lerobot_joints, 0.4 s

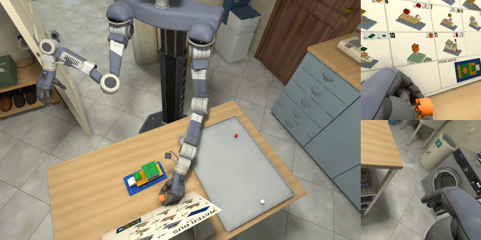R joints -8 64 64 103 -28 -108 -67, 471 -400 1041, 0 0 -100, 100 0 0, 96, tips 15 -12 123, 21 106 124, 4 106 125, -13 107 122, -28 104 102. L joints 29 29 -25 64 27 -26 34, 696 275 880, 56 -47 -68, -77 -61 -20, 14, tips 15 -26 124, 15 -67 125, 7 -44 66, -10 -40 59, -21 -39 53. Torso joints 619. Base. Camera 912 404 1845, -55 -18 -82, -36 93 4
{"right_j1.pos": -8.1, "right_j2.pos": 64.0, "right_j3.pos": 64.4, "right_j4.pos": 103.0, "right_j5.pos": -28.3, "right_j6.pos": -108.4, "right_j7.pos": -66.9, "right_grip.pos": 100, "right_thumb_x.pos": 15.0, "right_thumb_y.pos": -12.0, "right_thumb_z.pos": 123.1, "right_index_x.pos": 21.1, "right_index_y.pos": 105.6, "right_index_z.pos": 124.2, "right_middle_x.pos": 4.0, "right_middle_y.pos": 106.3, "right_middle_z.pos": 125.3, "right_ring_x.pos": -12.5, "right_ring_y.pos": 106.7, "right_ring_z.pos": 121.6, "right_little_x.pos": -28.1, "right_little_y.pos": 104.4, "right_little_z.pos": 102.2, "left_j1.pos": 29.2, "left_j2.pos": 28.9, "left_j3.pos": -25.1, "left_j4.pos": 63.9, "left_j5.pos": 27.2, "left_j6.pos": -26.3, "left_j7.pos": 33.6, "left_grip.pos": 15, "left_thumb_x.pos": 14.9, "left_thumb_y.pos": -26.0, "left_thumb_z.pos": 124.0, "left_index_x.pos": 14.7, "left_index_y.pos": -66.9, "left_index_z.pos": 125.0, "left_middle_x.pos": 6.7, "left_middle_y.pos": -43.7, "left_middle_z.pos": 65.7, "left_ring_x.pos": -9.6, "left_ring_y.pos": -40.4, "left_ring_z.pos": 58.7, "left_little_x.pos": -21.0, "left_little_y.pos": -39.4, "left_little_z.pos": 53.2, "t1.pos": 618.6, "forward.pos": 0.0, "left.pos": 0.0, "turn_left.pos": 0.0}

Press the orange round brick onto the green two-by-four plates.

{"right_j1.pos": -8.1, "right_j2.pos": 64.0, "right_j3.pos": 64.4, "right_j4.pos": 103.0, "right_j5.pos": -28.3, "right_j6.pos": -108.4, "right_j7.pos": -67.0, "right_grip.pos": 100, "right_thumb_x.pos": 14.9, "right_thumb_y.pos": -12.0, "right_thumb_z.pos": 123.1, "right_index_x.pos": 21.1, "right_index_y.pos": 105.6, "right_index_z.pos": 124.2, "right_middle_x.pos": 3.9, "right_middle_y.pos": 106.3, "right_middle_z.pos": 125.3, "right_ring_x.pos": -12.6, "right_ring_y.pos": 106.7, "right_ring_z.pos": 121.6, "right_little_x.pos": -28.2, "right_little_y.pos": 104.3, "right_little_z.pos": 102.2, "left_j1.pos": 30.8, "left_j2.pos": 29.5, "left_j3.pos": -27.0, "left_j4.pos": 66.2, "left_j5.pos": 25.9, "left_j6.pos": -28.5, "left_j7.pos": 36.3, "left_grip.pos": 0, "left_thumb_x.pos": 16.2, "left_thumb_y.pos": -43.9, "left_thumb_z.pos": 119.1, "left_index_x.pos": 17.1, "left_index_y.pos": -50.3, "left_index_z.pos": 120.2, "left_middle_x.pos": 6.7, "left_middle_y.pos": -44.8, "left_middle_z.pos": 62.6, "left_ring_x.pos": -10.6, "left_ring_y.pos": -41.9, "left_ring_z.pos": 55.8, "left_little_x.pos": -21.0, "left_little_y.pos": -40.3, "left_little_z.pos": 51.7, "t1.pos": 618.7, "forward.pos": 0.0, "left.pos": 0.1, "turn_left.pos": 0.0}
